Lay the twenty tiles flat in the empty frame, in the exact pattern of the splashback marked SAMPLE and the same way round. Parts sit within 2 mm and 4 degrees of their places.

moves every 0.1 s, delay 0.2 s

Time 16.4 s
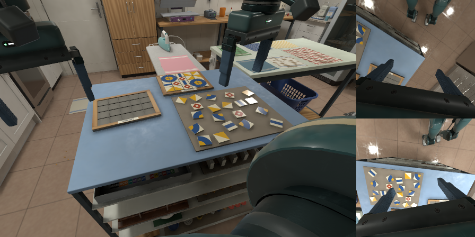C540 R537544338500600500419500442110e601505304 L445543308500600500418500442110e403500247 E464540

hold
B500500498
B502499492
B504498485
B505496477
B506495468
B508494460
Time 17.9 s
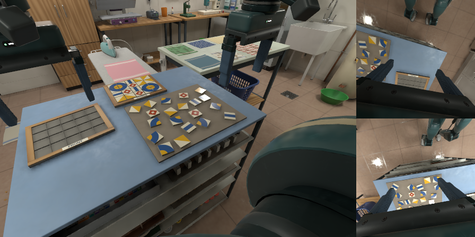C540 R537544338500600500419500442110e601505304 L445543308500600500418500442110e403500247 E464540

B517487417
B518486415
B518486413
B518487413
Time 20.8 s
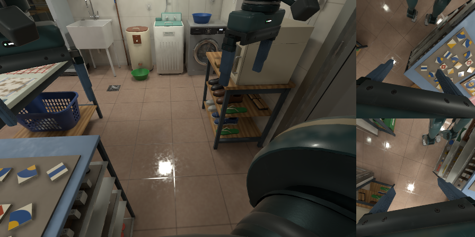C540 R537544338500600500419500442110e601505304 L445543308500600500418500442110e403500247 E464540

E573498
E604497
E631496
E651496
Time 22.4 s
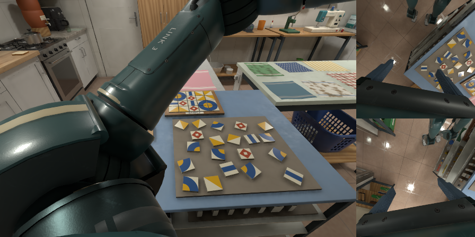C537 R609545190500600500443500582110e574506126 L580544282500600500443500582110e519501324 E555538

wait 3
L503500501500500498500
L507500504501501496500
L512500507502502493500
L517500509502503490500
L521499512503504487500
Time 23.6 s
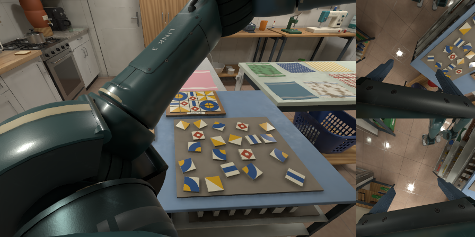C537 R609545190500600500443500582110e574506125 L590544287521598504449507586110e517501327 E555538

L536480521512513475500
L535474520514515473500e487500510
L534468518517517472500e486499510
L531461515520519472500e486500510
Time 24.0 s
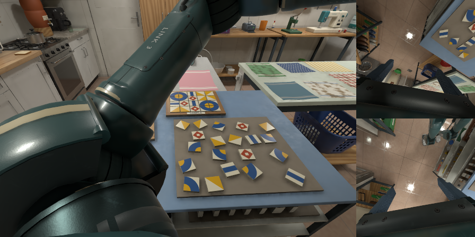C537 R609545190500600500443500582110e574506126 L604538296552584511466508594110e513502330 E555538

L526457510523521472500e485501511
L520455505527522471500e484502512
L512455497530524472500e483503512
L504456489533526473500e482504512
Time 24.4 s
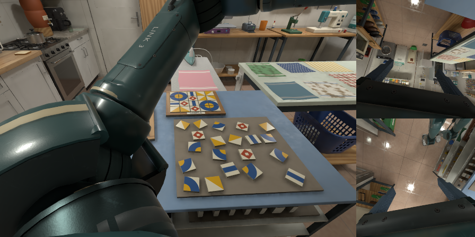C537 R609545190500600500443500582110e574506126 L617522302584553512493489599110e507502334 E555538

L496460482535526474500e482504511
L490467475536526474500e484505511
L487479470535526477500e488506509
L488494469532526481500e495508507
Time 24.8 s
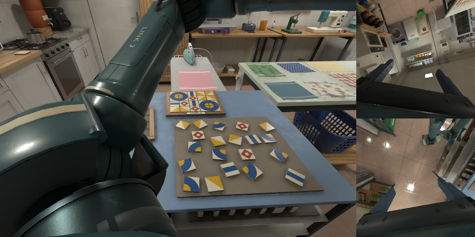C537 R609545190500600500443500582110e574506126 L619504298599514494513444582110e500503339 E555538

L493510471528525487500e502509504
L499525474525524493500e510510501
L503540478522523499500e516511499
L504555484522522505500e519512497
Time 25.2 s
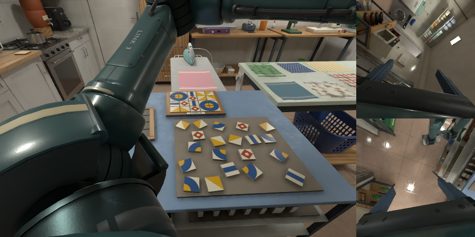C537 R609545190500600500443500582110e574506126 L615500286591498460515410540110e498505342 E555538

L502565491523520509500e520512496
L499570499523517513500e519511495
L496574507524514516500e519512495
L493577516525512518500e518511494
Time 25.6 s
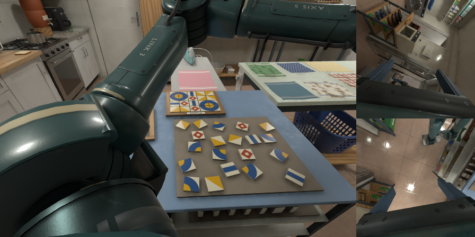C537 R609545190500600500443500582110e574506125 L616521279574519436526404503110e505510341 E555538

L490576525525509520500e517512494
L487571531525507520500e514512495
L484565536525505520500e514512495
L483557540524502520500e513510494
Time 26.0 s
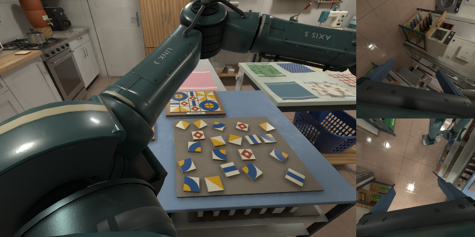C537 R609545190500600500443500582110e574506126 L614553285553557438546419465110e513515338 E555538

L482550542522500520500e513508493
L483541541521499518500e511509494
L483534540520498516500e510509495
L483528537518498514500e509509496
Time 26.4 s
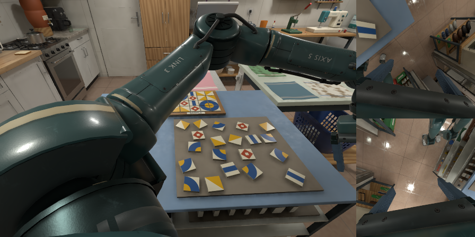C537 R609545190500600500443500582110e574506126 L607577301530587461564452440110e518520336 E555538

L485521533516498513500e507506495
L487515528514497511500e506506496
L489511522511497508500e505506498
L491508517508498506500
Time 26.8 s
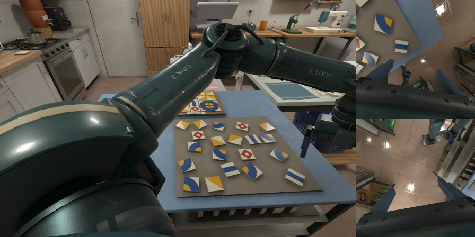C537 R609545190500600500443500582110e574506125 L601590317510598486573483433110e522524334 E555538

L494505512506499504500
L497502506503499503500
hold
L500500500500500500500
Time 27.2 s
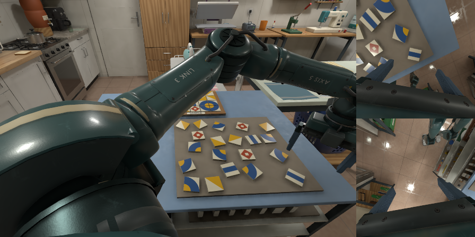C537 R609545190500600500443500582110e574506125 L597594325501600499576499435110e523525334 E555538

hold
hold
L501508500500500500460
L501518500501500500460
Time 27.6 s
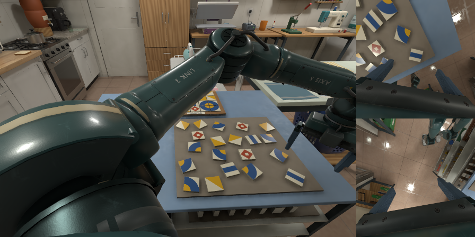C537 R609545190500600500443500582110e574506125 L596594325500600500576500435110e523525333 E555538

L500530500501500500460
L500536500500500500460
L499534500
L500524500
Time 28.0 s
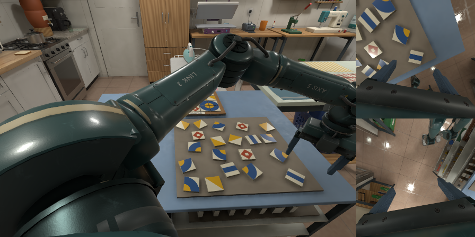C537 R609545190500600500443500582110e574506126 L597601325500600501576500435091e524528333 E555538

L500512500
L500504500
hold
hold
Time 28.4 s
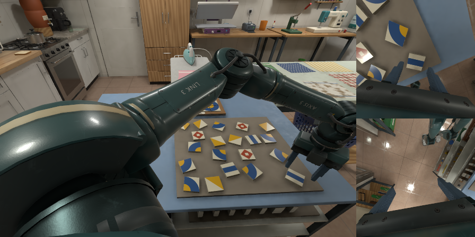C537 R609545190500600500443500582110e574506125 L597611325500600500576500435061e526534333 E555538

L500510501500501499500
L501519501500502499500
L500520501500502500500
L501512500
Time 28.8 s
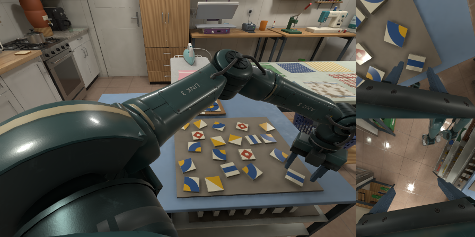C537 R609545190500600500443500582110e574506126 L597614325501600500575500434060e526535333 E555538

L500507500
L500505499
hold
hold
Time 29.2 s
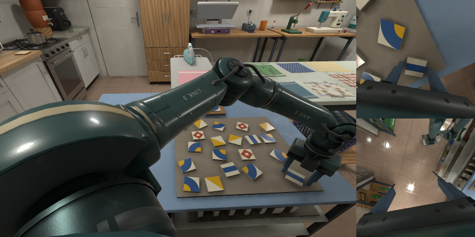C537 R609545190500600500443500582110e574506126 L597619326500600500575500433060e527539332 E555538

L500500500500500500479
hold
hold
hold
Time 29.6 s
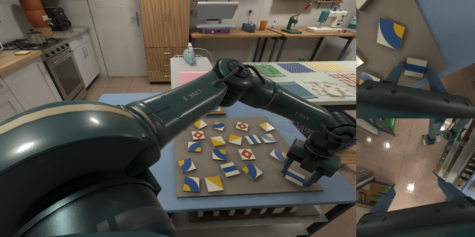C537 R609545190500600500443500582110e574506126 L597619325500600500575500433055e527539332 E555538

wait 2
L500498500
L499491501
L496483503
L483479509500502500500
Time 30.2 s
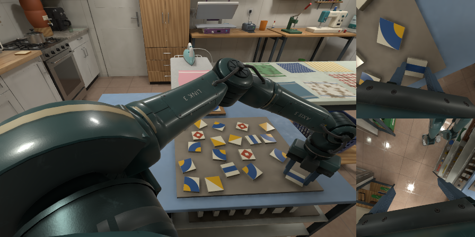C537 R609545190500600500443500582110e574506125 L597619325500600500575500433047e527539332 E555538

L468481517500504500500
L458487523499506500500
L453493524499506501500
L451497524500506501500
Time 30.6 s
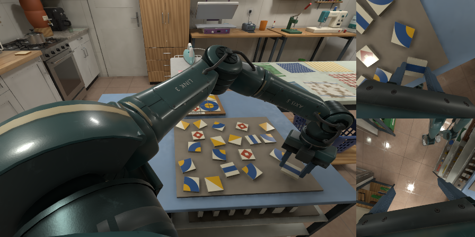C537 R609545190500600500443500582110e574506126 L590612329501600501573500431047e519533339 E555538

L451499524500507501500
L450500524499507501500
L450500523499506500500e452495514
L450500522500506500500e450497511
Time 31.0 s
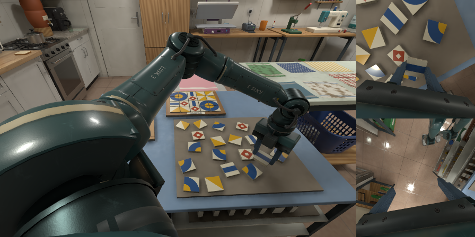C537 R609545190500600500443500582110e574506126 L570610339501600500566500425047e500529349 E555538

L450500522500507501500e450501508
L450500521500507501500e447510506
L450500521500506500500e445512502
L449500522500506500500e445512498
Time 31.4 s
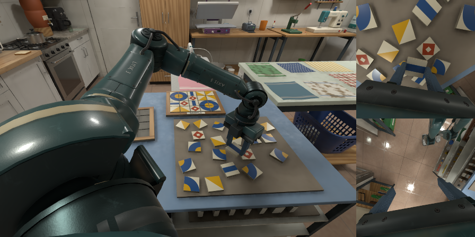C537 R609545190500600500443500582110e574506126 L549610349501600500558500419047e479528354 E555538

L449500521499506501500
L449499520500507501500
L450500519500507500500
L449500519500506500500
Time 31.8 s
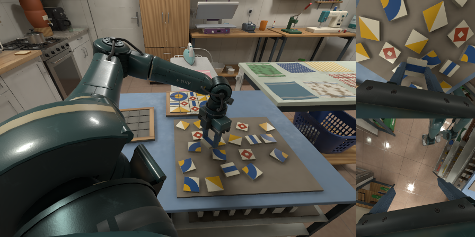C537 R609545190500600500443500582110e574506125 L528610358501600500550500414047e456534354 E555538

L449500518500506501500
L449500518500506501500
L449500518499506500500
L448500518499507500500e464519473
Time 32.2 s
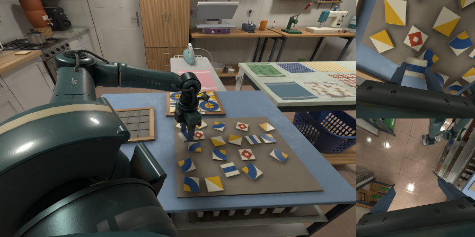C537 R609545190500600500443500582110e574506125 L506610366501600500542500409047e435540347 E555538

L448500517500507500500
L448500516500506500500
L448500516500506501500
L448500516500507501500e480512476
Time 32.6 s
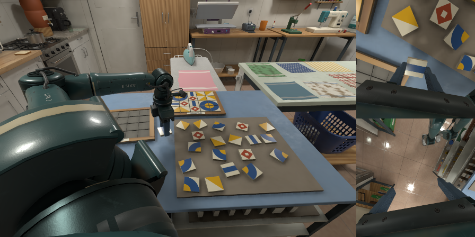C537 R609545190500600500443500582110e574506125 L485610374501600500533499406047e420548336 E555538

L448499515500507500500e483510478
L448500515500506500500e486509480
L448501514500506500500e489506483
L450502514500506500500e491503486
